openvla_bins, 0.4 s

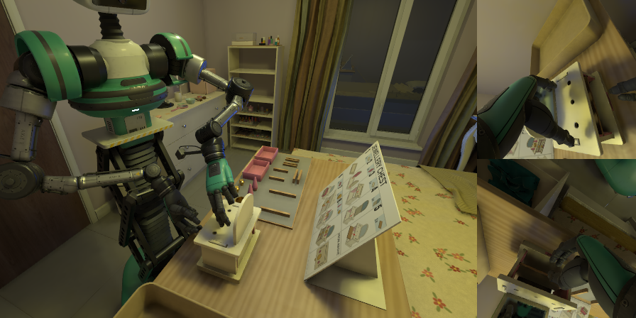R -131 204 714, 85 32 -42, -5 85 53, 14, tips 15 32 124, 24 61 125, 6 62 125, -10 40 66, -22 39 60. L -35 139 655, 36 84 40, 5 -44 90, 96, tips 15 12 123, 24 -106 124, 6 -106 125, -10 -40 67, -21 -39 60. Base. Camera 575, -1 -89 -46

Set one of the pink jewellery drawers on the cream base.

116 131 123 130 126 132 9 129 136 126 127 125 127 128 124 126 129 128 127 128 128 128 124 123 141 126 116 123 210 128 115 128 128 139 128 128 137 128 128 128 128 128 128 128 128 128 128
